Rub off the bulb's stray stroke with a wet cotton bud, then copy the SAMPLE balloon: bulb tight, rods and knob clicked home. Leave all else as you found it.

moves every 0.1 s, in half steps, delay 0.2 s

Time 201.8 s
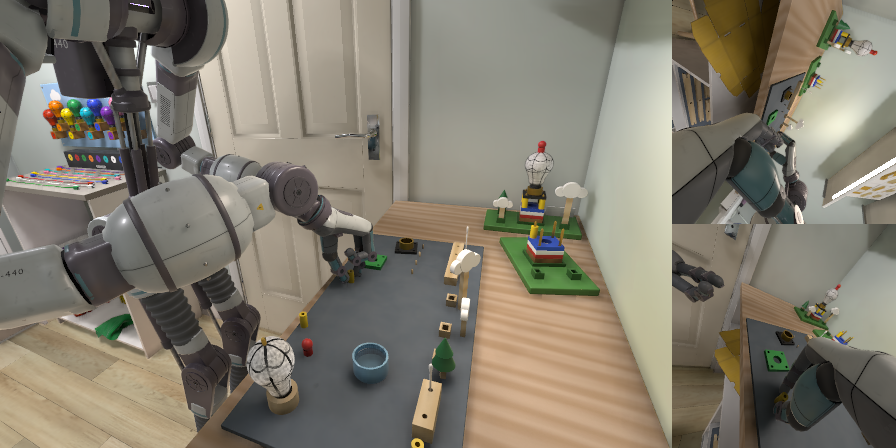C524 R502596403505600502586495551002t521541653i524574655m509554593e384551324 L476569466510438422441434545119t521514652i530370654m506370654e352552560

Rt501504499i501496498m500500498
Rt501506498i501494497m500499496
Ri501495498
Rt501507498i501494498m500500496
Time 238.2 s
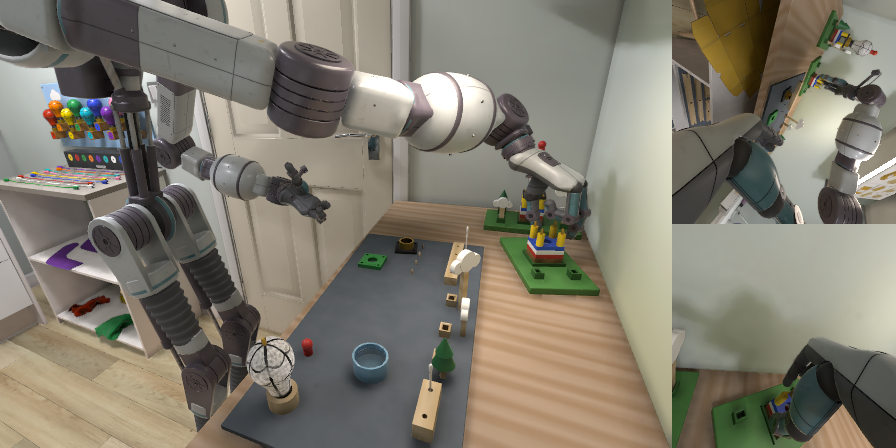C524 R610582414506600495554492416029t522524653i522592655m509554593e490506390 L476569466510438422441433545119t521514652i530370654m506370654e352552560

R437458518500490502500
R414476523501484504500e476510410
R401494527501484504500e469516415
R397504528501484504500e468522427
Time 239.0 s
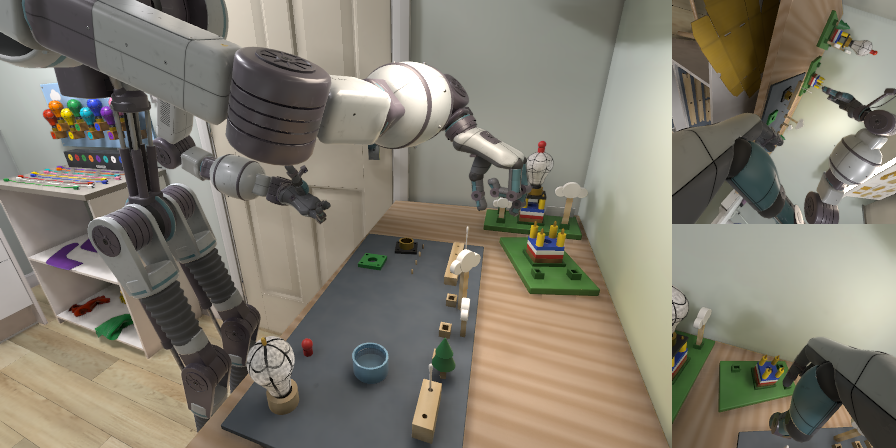C524 R580572423506600496567493427029t522524653i522592655m509554593e481509362 L476569466510438422441434545119t521514652i530370654m506370654e352552560

R397516530501484504500e469522461
R397520530501482506500e470522466
R399524531501484506500e472522470
R401526529501484504500e471522474
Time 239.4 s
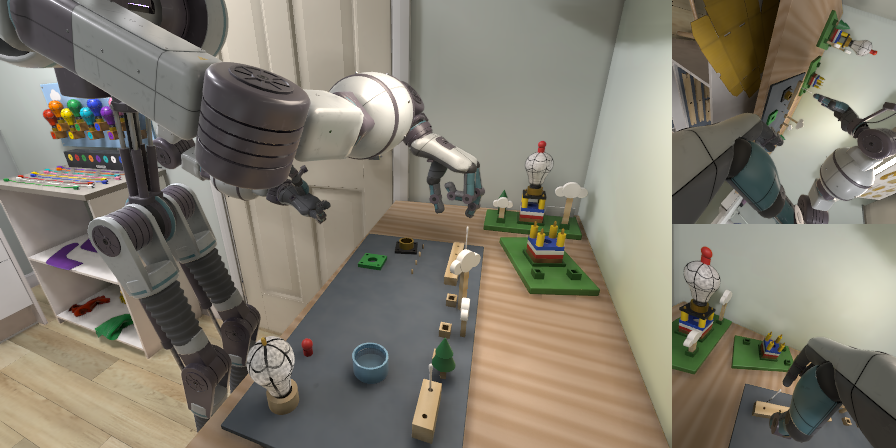C524 R559574429505600497576494435029t522524653i522592655m509554593e475513352 L476568466510438422441434545119t521514652i530370654m506370654e352552560

R412530526501486504500e472522480
R433538519501488504500e477524489
R458544514e482524496
R481540507e490518503
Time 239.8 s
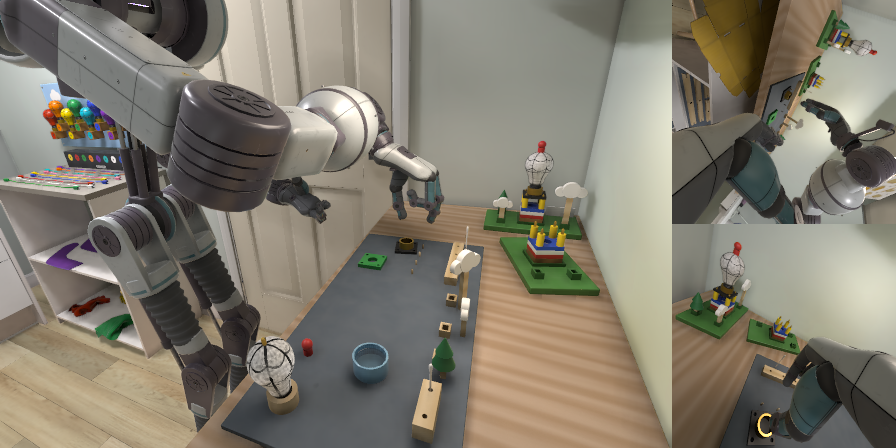C524 R541579435504600498582496443029t522524653i522592655m509554593e469518347 L476568466510438422441434546119t521514652i530370654m506370654e352552560

R495528503500498502500
hold
R500504500
hold
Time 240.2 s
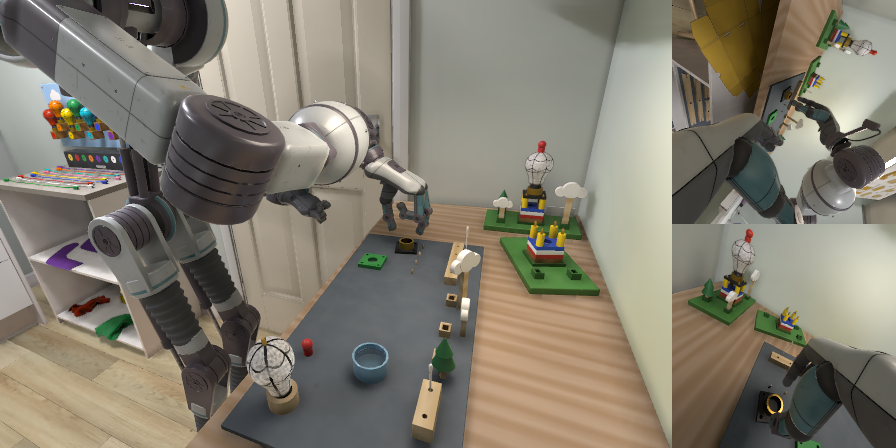C524 R537587436502600498584497446029t522524653i522592655m509554593e466521347 L476568466510438422441434545119t521514652i530370654m506370654e352552560

hold
hold
R500520498
R500540498
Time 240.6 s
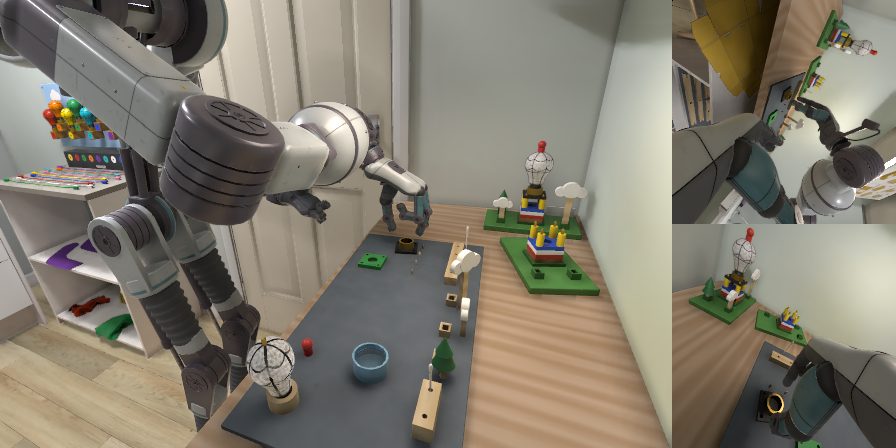C524 R537587436502600498584497446029t522524653i522592655m509554593e466522347 L476569466510438422441434545119t521514652i530370654m506370654e352552560

R500544500
R500532502502500498500
R500518500
hold
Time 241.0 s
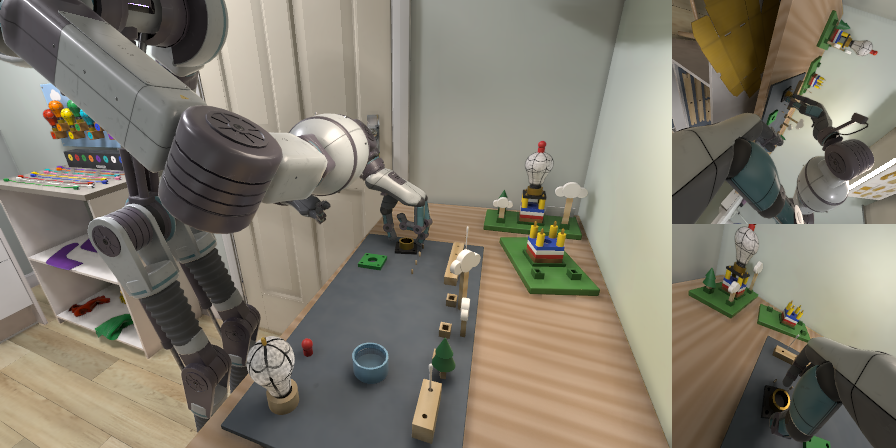C524 R537594436502600498584497446029t522524653i522592655m509554593e465525348 L476569466510438422441433545119t521514652i530370654m506370654e352552560

hold
hold
Rt500502500i500498500
Rt500505500i500495500
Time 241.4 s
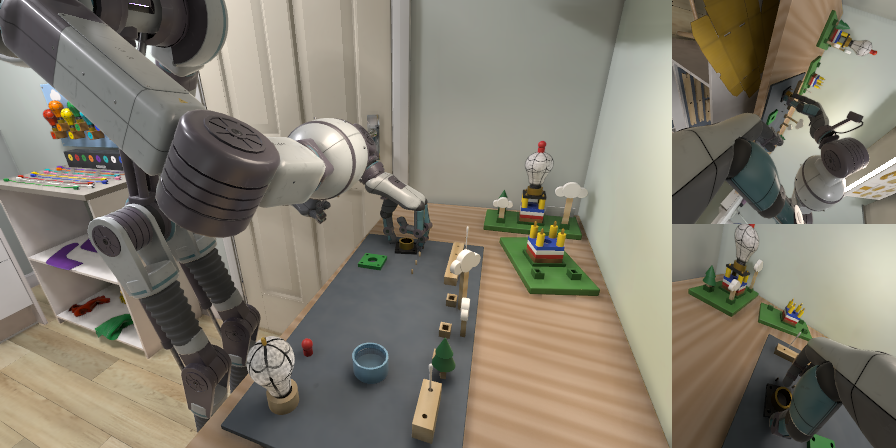C524 R537595436503600499584497445029t522524653i522592655m509554593e464526348 L476568466510438422441434545119t521514652i530370654m506370654e352552560

hold
Rt499504500i500495500
Rt500504500i501495500
Ri501495500
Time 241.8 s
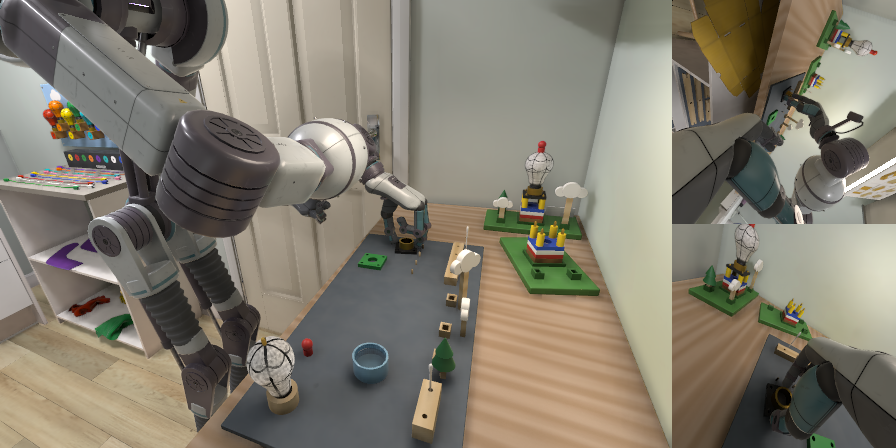C524 R537595436503600499584497445022t522528653i522588655m509554593e464526348 L476569466510438422441434545119t521514652i530370654m506370654e352552560

Rt500504500i501495500
Rt500504500i500495500
Rt499500500i500499500
Rt500503499i500496499m500500499
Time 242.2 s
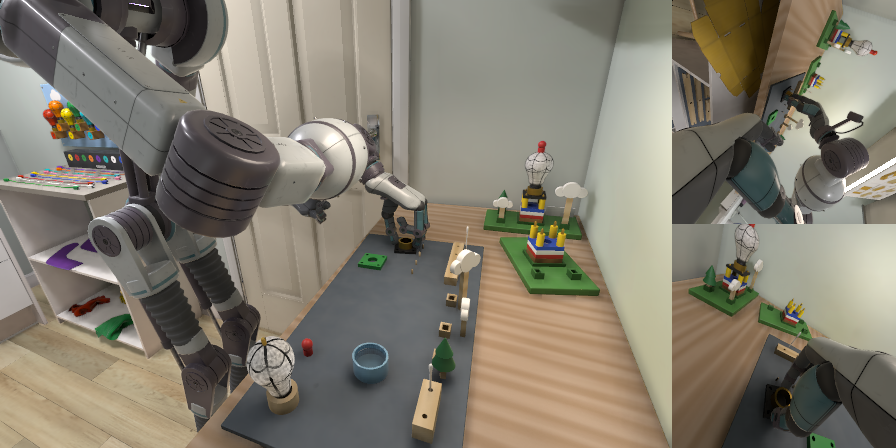C524 R537595436503600499584497445017t522532653i523583655m509554593e464526348 L476569466510438422441434545119t521514652i530370654m506370654e352552560

Rt501507498i501493498m500499496
Rt501509498i501491498
Rm500500496
Rt500509498i501491498m500500496
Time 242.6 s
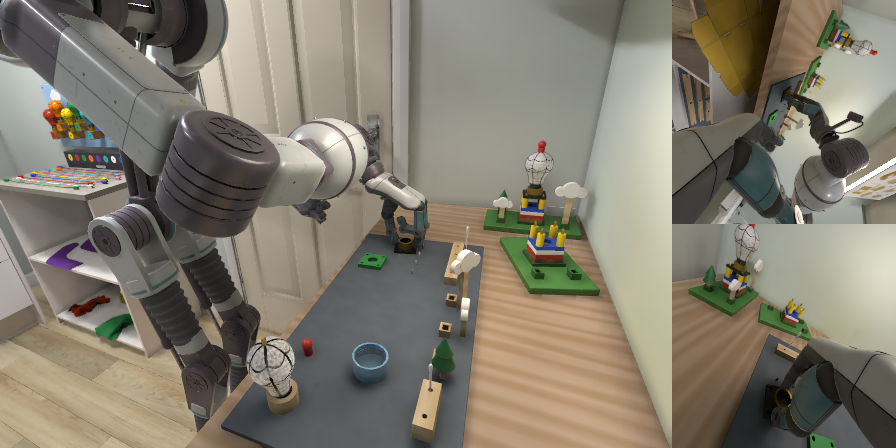C524 R537595436503600499584497445015t522532653i523582655m509554590e464526348 L476569466510438422441434545119t521514652i530370654m506370654e352552560

Rt501509498m500500496
Rm500500496
hold
R500496500m500500496
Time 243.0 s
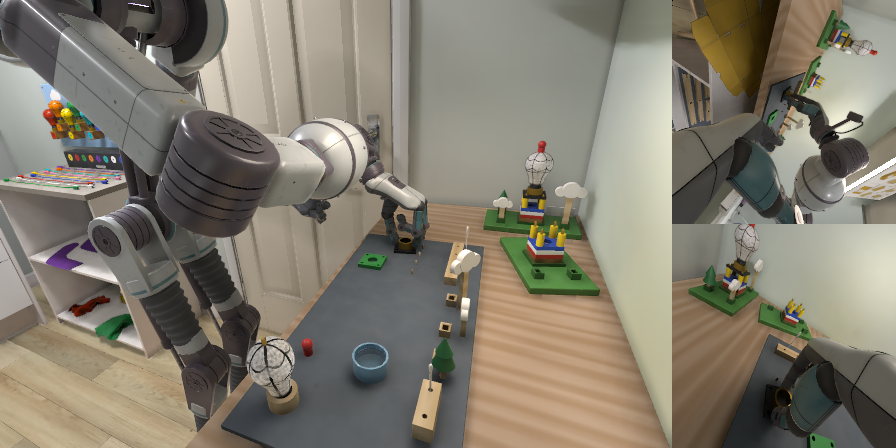C524 R537595436503600499584497445015t521532653i523582655m509554585e464526348 L476569466510438422441434545119t521514652i530370654m506370654e352552560

R502478500e508486497
R506458497m500500497e513476494
R528442490m500501498e517466490
R547440482500498502500e519464491
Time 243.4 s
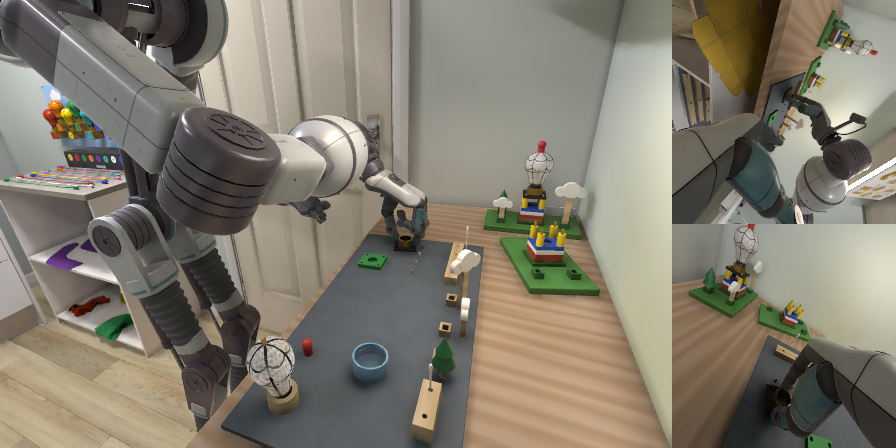C524 R537592436503600499584497446015t522532653i523582655m509554581e464525347 L476569466510438422441434545119t521514652i530370654m506370654e352552560

R568436475m500502498e523458491
R577442470500498500500e523458493
R585450469500496500500e521460495
R587460467e520462501
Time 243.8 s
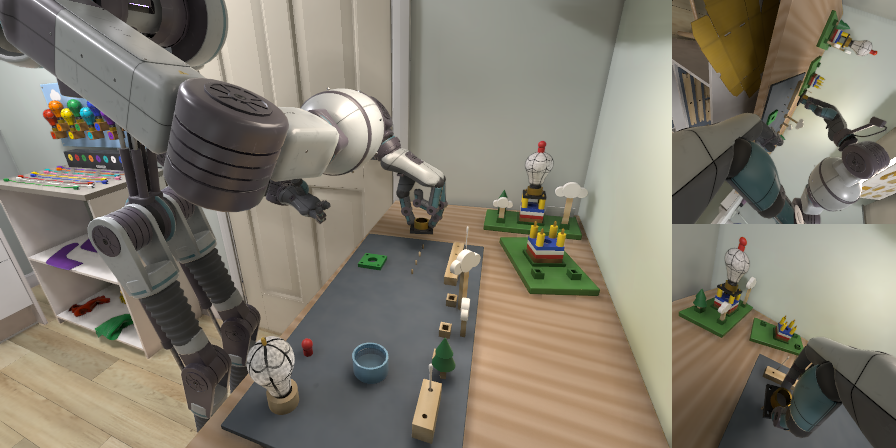C524 R548580432502600499584498446016t522532653i523582655m509556579e468517346 L476569466510438422441434545119t521514652i530370654m506370654e352552560

R591466466500496500500e520466505
R594472464500496498500e521470507
R596480465500496498500e521474511
R596482465e522476517
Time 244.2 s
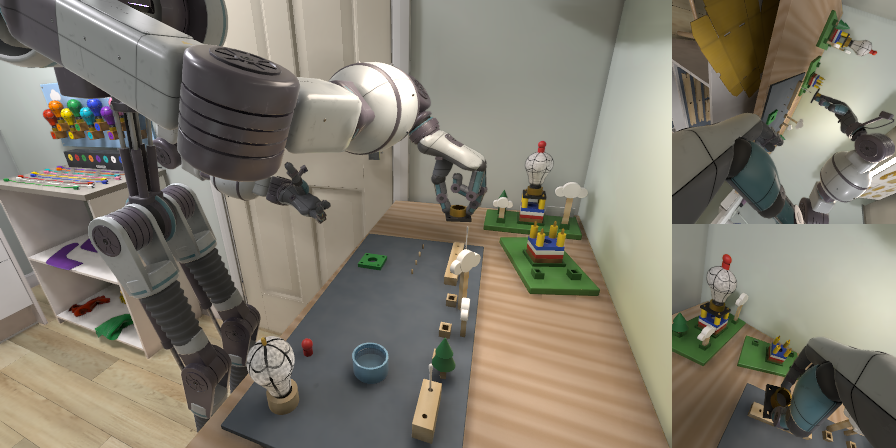C524 R566571425502600499586498449016t522532653i523582655m509556578e473509346 L476568466510438422441434546119t521514652i530370654m506370654e352552560

R598480465500496498500e523474521
R596482465e525476526
R596482463500496498500e524476530
R593482466e525478536
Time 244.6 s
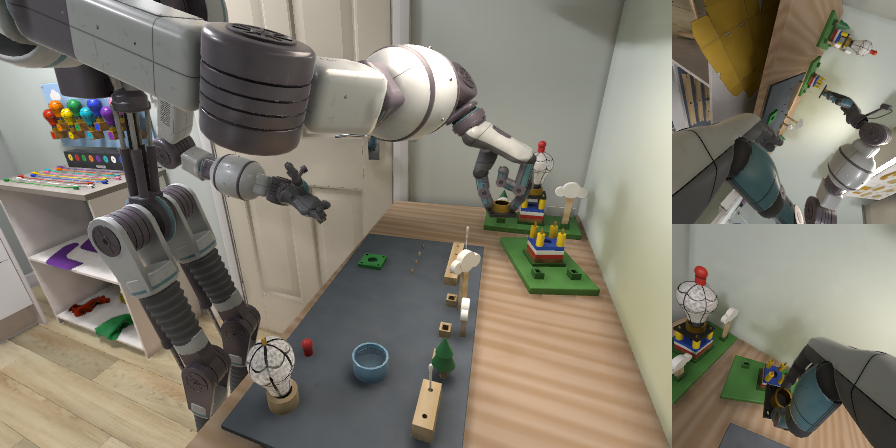C524 R586567417501600499587498451016t522533653i523582655m509556578e478504350 L476569466510438422441434545119t521514652i530370654m506370654e352552560

R576496472500496498500e519488535
R551518481e512500528
R528528490
R510528497
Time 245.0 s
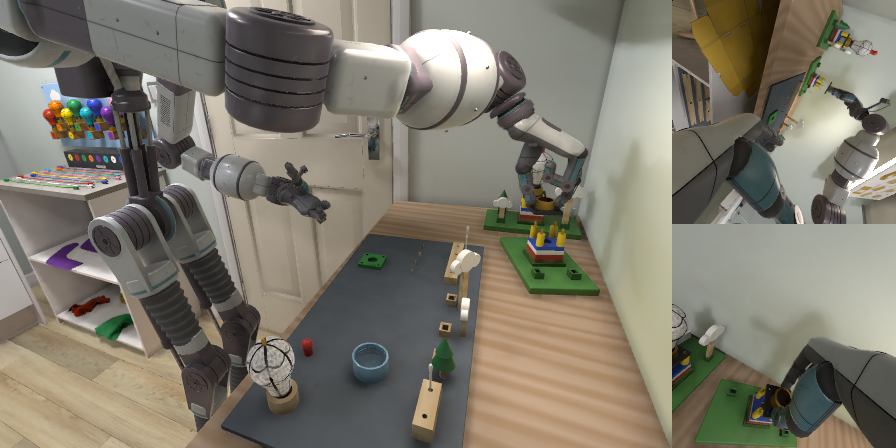C524 R603566411501600500588499453016t522533653i523582655m509556578e483499357 L476569466510438422441433545119t521514652i530370654m506370654e352552560

R500522500
hold
R498502500500500498500
hold
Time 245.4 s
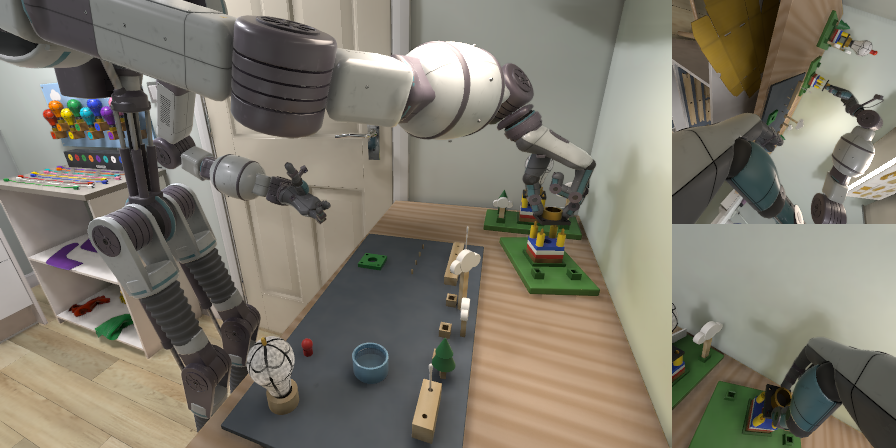C524 R606570410502600499588498453016t522533653i523582655m509556578e484501360 L476569466510438422441434545119t521514652i530370654m506370654e352552560

hold
hold
hold
R500502500
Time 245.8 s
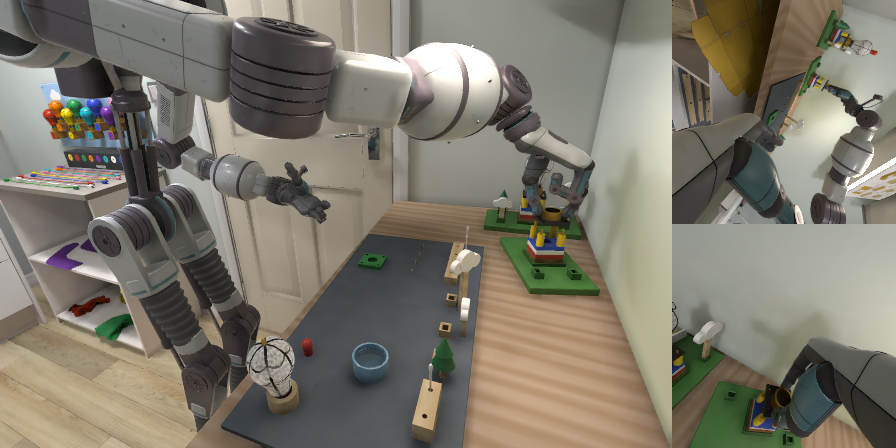C524 R605570410502600500588498453016t522533653i523582655m509556578e484501360 L476569466510438422441434545119t521514652i530370654m506370654e352552560

R498506500498500498500
R498510500
R498512500500500498500
R500510500500500498500
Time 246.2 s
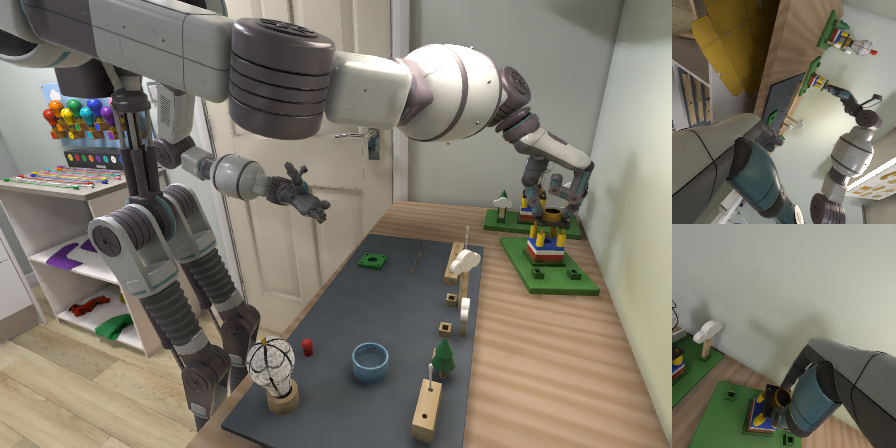C524 R605571410503600499588497453016t522533653i523582655m509556578e484502360 L476569466510438422441434545119t521514652i530370654m506370654e352552560

R498510500
R500510500
R500510500
R500510500
